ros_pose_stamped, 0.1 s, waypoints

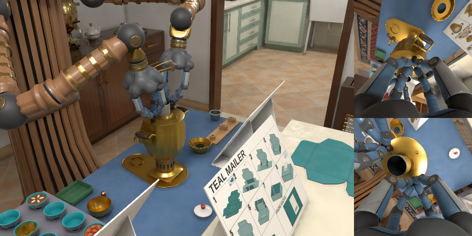R 641 -77 1005, 0 26 -97, 12 -96 -26, 7, tips 0 -13 176, 16 -3 178, 4 13 177, -15 4 177. L 640 57 1013, 0 -26 -97, 26 93 -25, 13, tips 0 16 179, 16 0 179, 0 -16 178, -16 0 179. Base. Camera 1306 -900 1504, -50 74 -45, 83 55 -2
right_pose: {position: {x: 0.6408, y: -0.0769, z: 1.0055}, orientation: {x: -0.990, y: -0.058, z: -0.005, w: 0.130}}
right_gripper: {position: 0.0069}
right_thumb: {thumb_x: 0.0000, thumb_y: -0.0130, thumb_z: 0.1763}
right_index: {index_x: 0.0162, index_y: -0.0026, index_z: 0.1780}
right_middle: {middle_x: 0.0045, middle_y: 0.0134, middle_z: 0.1767}
right_ring: {ring_x: -0.0147, ring_y: 0.0039, ring_z: 0.1774}
left_pose: {position: {x: 0.6402, y: 0.0568, z: 1.0130}, orientation: {x: 0.129, y: 0.983, z: -0.128, w: 0.017}}
left_gripper: {position: 0.0126}
left_thumb: {thumb_x: 0.0000, thumb_y: 0.0162, thumb_z: 0.1788}
left_index: {index_x: 0.0163, index_y: -0.0001, index_z: 0.1790}
left_middle: {middle_x: 0.0002, middle_y: -0.0160, middle_z: 0.1784}
left_ring: {ring_x: -0.0164, ring_y: 0.0002, ring_z: 0.1786}
base: {forward: 0.0000, left: 0.0000, turn_left: 0.000}

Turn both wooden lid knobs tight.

right_pose: {position: {x: 0.6405, y: -0.0753, z: 0.9980}, orientation: {x: -0.990, y: -0.052, z: -0.003, w: 0.128}}
right_gripper: {position: 0.0000}
right_thumb: {thumb_x: 0.0000, thumb_y: -0.0096, thumb_z: 0.1749}
right_index: {index_x: 0.0057, index_y: 0.0005, index_z: 0.1721}
right_middle: {middle_x: -0.0005, middle_y: 0.0059, middle_z: 0.1732}
right_ring: {ring_x: -0.0053, ring_y: -0.0001, ring_z: 0.1723}
left_pose: {position: {x: 0.6409, y: 0.0570, z: 1.0120}, orientation: {x: -0.167, y: 0.977, z: -0.128, w: -0.023}}
left_gripper: {position: 0.0116}
left_thumb: {thumb_x: 0.0000, thumb_y: 0.0151, thumb_z: 0.1781}
left_index: {index_x: 0.0162, index_y: -0.0002, index_z: 0.1785}
left_middle: {middle_x: 0.0007, middle_y: -0.0164, middle_z: 0.1784}
left_ring: {ring_x: -0.0158, ring_y: -0.0002, ring_z: 0.1783}
base: {forward: -0.0005, left: 0.0000, turn_left: 0.000}
